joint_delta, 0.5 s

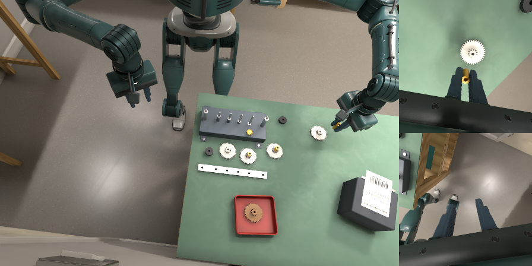R joints 98 41 -86 101 -83 98 -148, 460 -172 161, 1 0 -100, 48 -88 1, 37. L joints 91 72 -93 87 90 -87 -60, 463 460 72, 1 0 -100, -96 -26 -1, 13. Torso joints 367. Base. Camera 820 -14 735, -42 3 -91, -3 100 5

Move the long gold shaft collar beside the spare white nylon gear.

L491504469584492540526496 B500500500
